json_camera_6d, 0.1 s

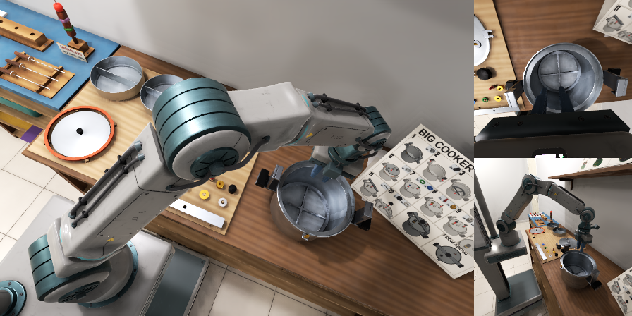R 224 46 703, -11 46 88, 91 40 -10, 22. Base. Camera 1626, 11 -45 -88
{"arm": {"position": [0.224, 0.046, 0.703], "rotation": [0.400, -0.792, 0.461, 0.910, 0.404, -0.095], "gripper": 0.022}, "base": [0.000, 0.000, 0.000]}

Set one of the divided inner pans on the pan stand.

{"arm": {"position": [0.182, 0.015, 0.709], "rotation": [0.500, -0.738, 0.452, 0.858, 0.493, -0.145], "gripper": 0.022}, "base": [0.000, 0.000, 0.000]}
